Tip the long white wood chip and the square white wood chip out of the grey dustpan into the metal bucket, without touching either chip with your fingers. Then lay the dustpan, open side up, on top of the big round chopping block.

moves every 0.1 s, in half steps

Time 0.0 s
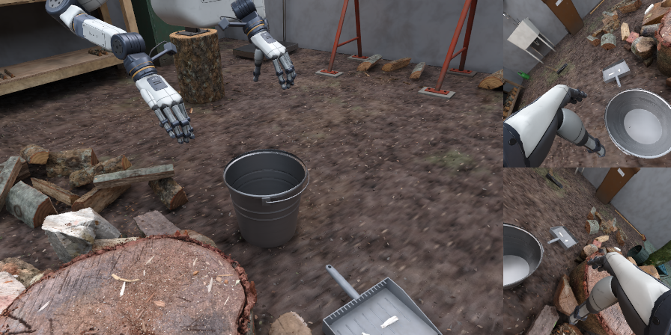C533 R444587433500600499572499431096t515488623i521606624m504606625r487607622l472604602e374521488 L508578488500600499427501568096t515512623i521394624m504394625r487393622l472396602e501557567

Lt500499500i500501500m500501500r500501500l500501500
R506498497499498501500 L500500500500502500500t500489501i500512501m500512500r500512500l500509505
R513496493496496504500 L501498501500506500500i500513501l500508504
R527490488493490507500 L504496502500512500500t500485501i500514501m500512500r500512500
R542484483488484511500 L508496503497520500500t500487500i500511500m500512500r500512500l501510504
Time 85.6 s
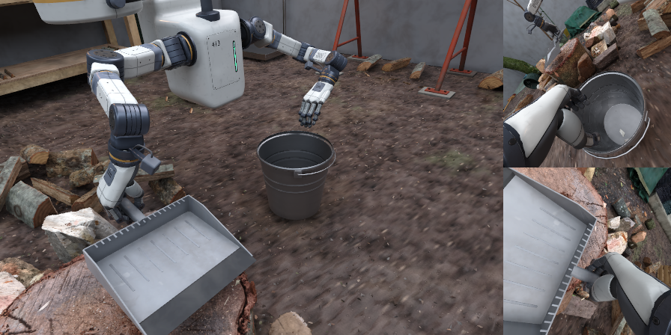C533 R428613384520592533420535452000t516549621i523563623m504560620r487573622l480535585e409550441 L543627518492599492569511572060t514491624i521416625m504415626r488415622l472413609e548588601

R434548485496532482500 L497500497
R438550487498530483500
R448548491498526486500
R459544495496520490500
R475536496496512493500
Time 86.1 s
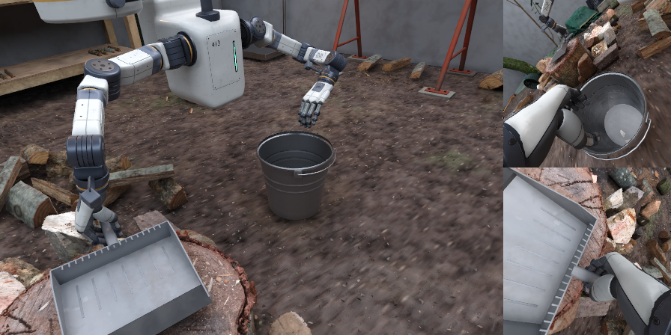C533 R414626381539589525415545472000t516549621i523563623m504560620r487573622l480535585e404556442 L543627518492599491569512572060t514491624i521416625m504415626r488415622l472413609e548589600

R489526497497506494500
R496516498
hold
R500500500497500500500
hold
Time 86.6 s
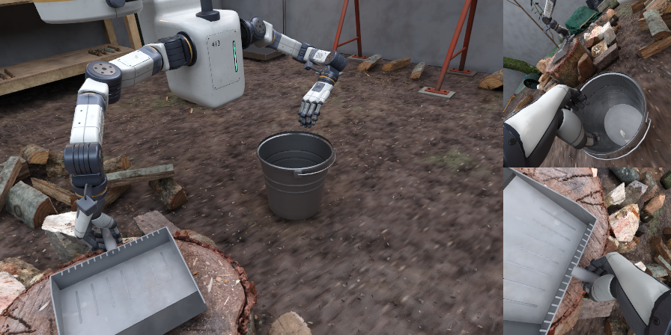C533 R413629381541588524416546473000t516549621i523563623m504560620r487573622l480535585e405558442 L543627518492599491569512572060t514491624i521416625m504415626r488415622l472413609e548588600

R499500499497500500500
hold
R499498499497500500500
R500502497499500501500
R500506497
R501508499500500503500
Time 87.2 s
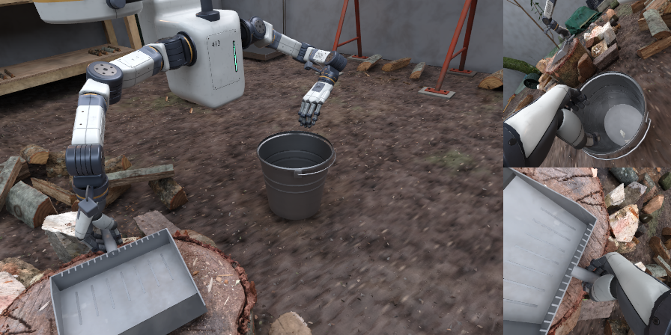C533 R413630381540589524415545473000t516549621i523563623m504560620r487573622l480535585e405558442 L543627518492599491569512572060t514491624i521416625m504415626r488415622l472413609e548588600

R501508499
R499508499
R499508499
R500508497
R500508497
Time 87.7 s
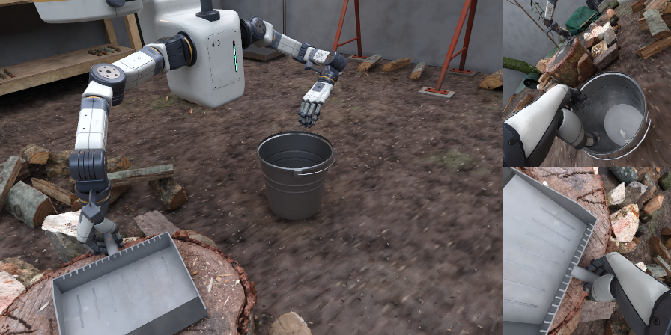C533 R413633381539589524415545473000t516549621i523563623m504560620r487573622l480535585e407559441 L543627518492599491569512572060t514491624i521416625m504415626r488415622l472413609e548588600

R500508500
R500510500500500500500l503498496
R499498499l504496494
Rl505495493
Rm500495497l505497495
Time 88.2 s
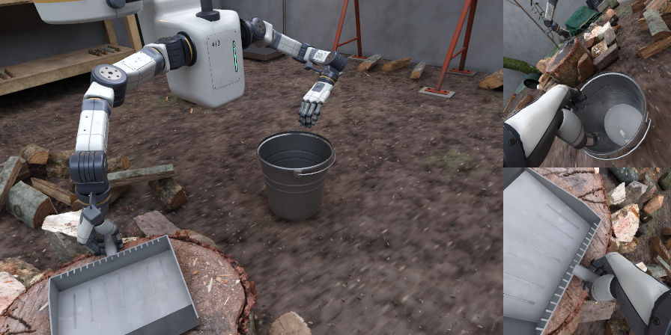C533 R413633381539589525415545473000t517550620i523561622m504556618r487573622l483532580e407560441 L543627518492599491569512572060t514491624i521416625m504415626r488415622l472413609e548589600

R500498500m500494496l503499499
Rm500493495l500503504
hold
hold
Rl496505505
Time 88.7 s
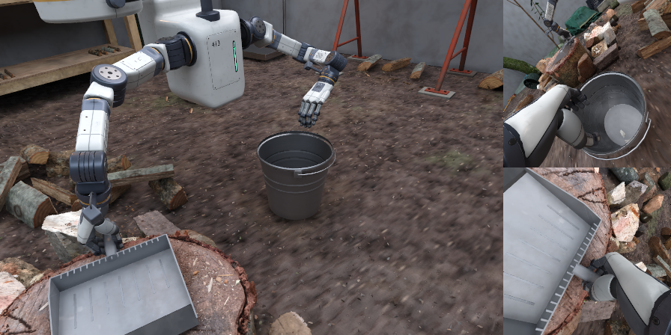C533 R413633381539589525415545473000t516550620i523561622m504555617r487573622l485532580e407560441 L543627518492599491569512572060t514491624i521416625m504415626r488415622l472413609e548589600

Rt498487503i500507499m499511502r500504500
Rt497477504i499507499m500509500l496505505
Rt496470506i498508499m501508499l496506506
R500502500500500500500t494462504i497507498m502508498l498504505
Rt495471502i499509499m502509500l499501503
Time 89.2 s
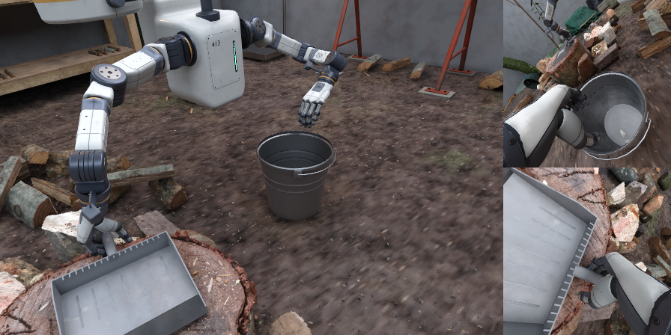C533 R413633381539589525414545474031t512521626i521569621m504566617r487577622l479537586e407560441 L543627518492599491569512572060t514491624i521416625m504415626r488415622l472413609e548588600

Rt496475498i502511500m501511501r500500499l502498500
Rt497482497i503507501m499514503l504495496
Rm498509502l504495495
Rm498503502l505495493
Rl504498494
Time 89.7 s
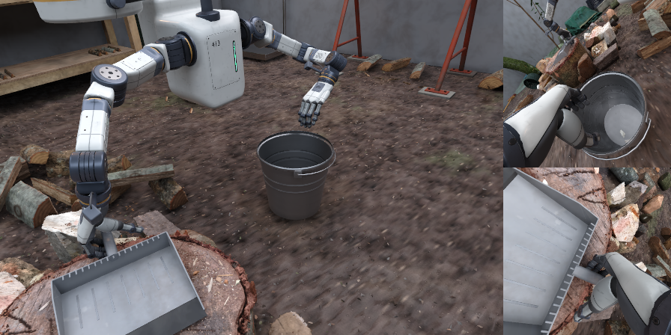C533 R413633381538589525415545473072t507493624i523579621m504581619r487577621l484531581e408560441 L543627518492599491569512572060t514491624i521416625m504415626r488415622l472413609e548589600

Ri499499502m500497502l501501498
Ri499497502m500497503l498503503
Rt500499500i498496502m501496503l497503505
R499498499i499497502m501498503 L501504504
R497494497i499500502l498502503 L508520517
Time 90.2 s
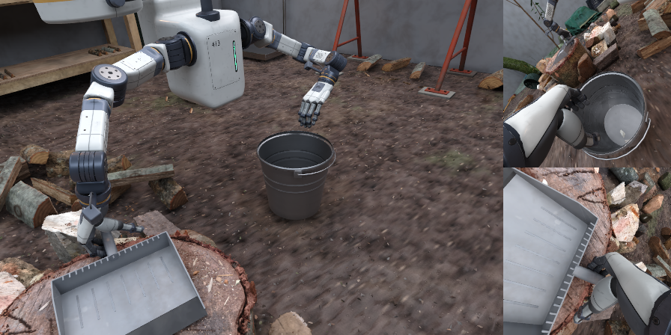C533 R413633381539589525414545473070t507491623i521576624m504577623r487577621l483533582e408560441 L543627518492599491569512572060t514491624i521416625m504415626r488415622l472413609e548588601

R492492494l498502503 L515536530
R483488488l499501501 L517550542
R475484485m500499501 L517556542
R472476482l501499499 L512556527
R475466485l501499499 L505552511
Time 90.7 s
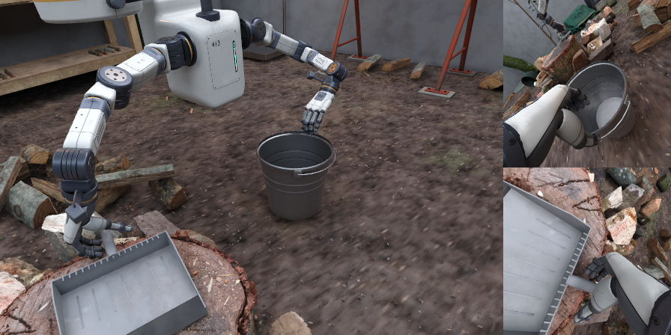C533 R408629378539589525415545474070t507491623i521577625m504577625r487577621l482535584e412561440 L547640527492599491568512572060t514491624i521416625m504415626r488415622l472413609e544588607

R482448492 L499548501
R489436503 L495536494
R491442520 L489518488
R493450534 L486506485
R495454541 L484500480
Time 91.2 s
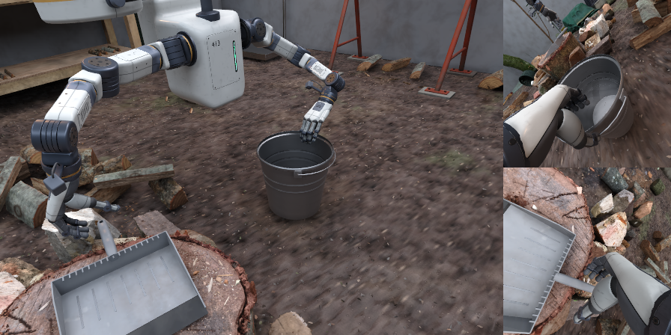C533 R404614381538589525414544473070t507491623i521577625m504576625r487577621l482534583e402554444 L545648525492599491569512572060t514491624i521416625m504415626r488415622l472413609e543592605

R493446554 L474500467
R494442563 L462500454t500496501
R496452554 L453500448t500492501
R496466537 L455500449t500490501
R498482518 L453500448t500487501
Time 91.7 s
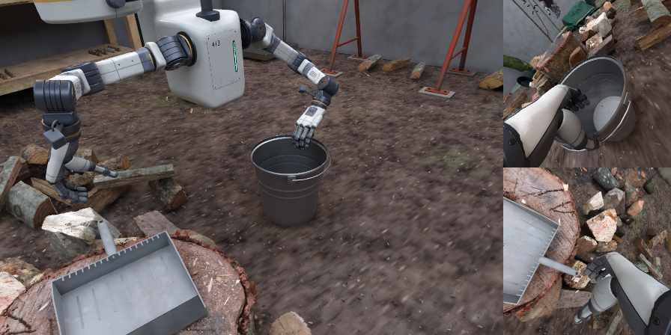C533 R403601394539589524414544473070t507491623i521577625m504576625r487577621l482534583e387558454 L536648515493599492569511572068t515499624i521416625m504415626r488415622l472413609e543598598

L453500445t500486500
L453500445t500485500
L452500446t500485500
L453500448t500485500
L455500449
